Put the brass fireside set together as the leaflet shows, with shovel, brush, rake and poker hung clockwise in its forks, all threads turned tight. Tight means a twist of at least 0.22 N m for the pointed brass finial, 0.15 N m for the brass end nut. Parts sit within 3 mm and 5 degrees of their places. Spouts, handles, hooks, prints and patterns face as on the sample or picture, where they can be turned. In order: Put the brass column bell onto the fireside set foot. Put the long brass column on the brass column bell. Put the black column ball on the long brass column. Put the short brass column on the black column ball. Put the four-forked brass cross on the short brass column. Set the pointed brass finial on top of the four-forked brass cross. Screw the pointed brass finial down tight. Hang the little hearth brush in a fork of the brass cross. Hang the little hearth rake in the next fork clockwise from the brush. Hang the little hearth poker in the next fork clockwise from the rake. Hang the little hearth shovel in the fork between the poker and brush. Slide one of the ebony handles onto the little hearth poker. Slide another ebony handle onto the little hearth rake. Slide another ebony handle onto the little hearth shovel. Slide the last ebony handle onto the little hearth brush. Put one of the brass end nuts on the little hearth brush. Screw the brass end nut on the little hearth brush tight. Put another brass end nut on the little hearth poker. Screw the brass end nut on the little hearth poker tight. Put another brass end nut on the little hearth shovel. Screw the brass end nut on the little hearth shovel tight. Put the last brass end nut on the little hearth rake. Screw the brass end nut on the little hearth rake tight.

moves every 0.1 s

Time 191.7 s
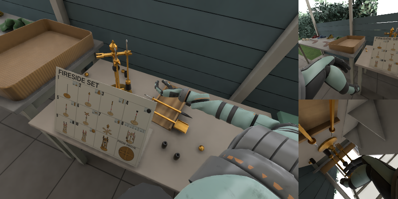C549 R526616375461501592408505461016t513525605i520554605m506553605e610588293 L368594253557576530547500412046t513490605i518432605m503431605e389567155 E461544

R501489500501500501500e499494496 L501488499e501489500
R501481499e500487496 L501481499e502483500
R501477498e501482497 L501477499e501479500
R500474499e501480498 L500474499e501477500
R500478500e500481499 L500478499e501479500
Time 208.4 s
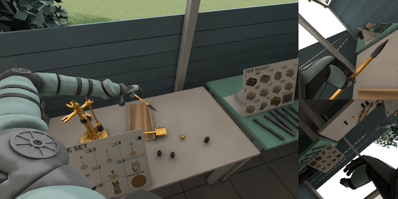C545 R653620265574501567433505574016t513525605i520554605m506553605e599597159 L485633389532593517428535440003t512472604i516456605m504456605e409563328 E532544

L494471509508516497500
L494470510508516496500
L494470510508516496500
L494469510508516496500
L494469511509515497500
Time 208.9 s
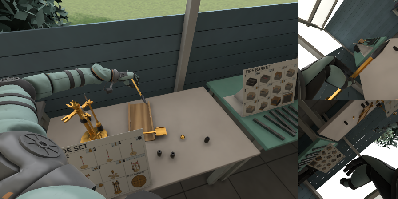C545 R653620265574501567433505574016t513525605i520554605m506553605e599597159 L482616395543588519417547470003t512472604i516456605m504456605e405567324 E532544

L494468511509515497500
L493468512509515497500
L492468512510515497500
L492467513511514497500
L492468513511513497500
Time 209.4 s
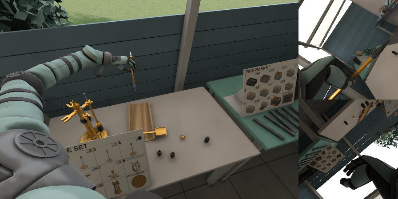C545 R653620265574501567433505574016t513525605i520554605m506553605e599597159 L478598403553582523416554504003t512472604i516456605m504456605e410565329 E532544

L492473511509511498500
L494479508506508498500
L497488504503504499500
hold
hold
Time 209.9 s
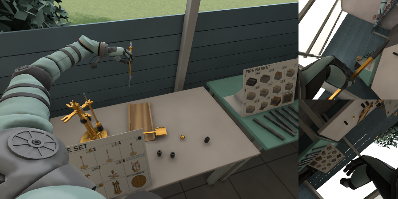C545 R653620265574501567433505574016t513525605i520554605m506553605e599597159 L476590406557579523418555516003t512472604i516456605m504456605e415563332 E532544

hold
B499502505
B495507519
B490513536
B486518549
